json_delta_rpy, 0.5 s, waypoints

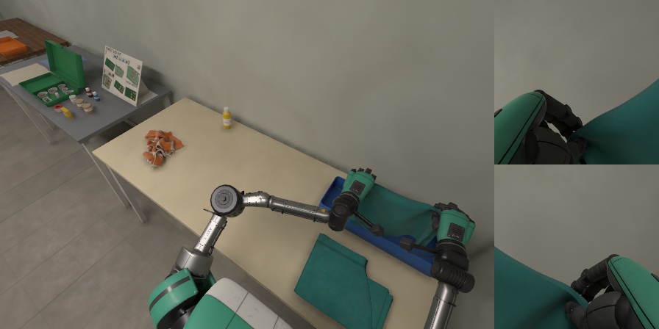R 861 -31 1127, 68 36 -64, 57 30 77, 0, tips 19 46 121, 23 62 127, 3 60 126, -13 53 122, -28 55 109. L 772 165 1125, 73 26 -64, -60 -22 -77, 0, tips 18 -47 120, 22 -61 126, 5 -59 125, -12 -54 122, -28 -55 110. Base. Camera 159 -49 1761, 36 57 -74, 85 -52 1

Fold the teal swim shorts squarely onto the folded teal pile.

{"right": {"position": {"x": -0.4, "y": -0.4, "z": 0.6}, "rotation": {"roll": 0.1, "pitch": -0.1, "yaw": 0.0}, "thumb": {"thumb_x": 1.9, "thumb_y": 32.5, "thumb_z": -20.9}, "index": {"index_x": -4.0, "index_y": -29.0, "index_z": -13.1}, "middle": {"middle_x": 1.3, "middle_y": -14.2, "middle_z": -7.1}, "ring": {"ring_x": 0.0, "ring_y": -0.1, "ring_z": 0.0}, "little": {"little_x": 0.1, "little_y": 0.0, "little_z": 0.0}}, "left": {"position": {"x": -0.4, "y": 0.0, "z": 0.5}, "rotation": {"roll": 0.0, "pitch": -0.2, "yaw": 0.1}, "thumb": {"thumb_x": 3.9, "thumb_y": -29.7, "thumb_z": -19.0}, "index": {"index_x": -2.3, "index_y": 25.5, "index_z": -11.4}, "middle": {"middle_x": 0.1, "middle_y": 12.1, "middle_z": -6.0}, "ring": {"ring_x": 0.1, "ring_y": 0.3, "ring_z": -0.1}}, "base": {"forward": 0.1, "left": -0.3, "turn_left": 0.0}}
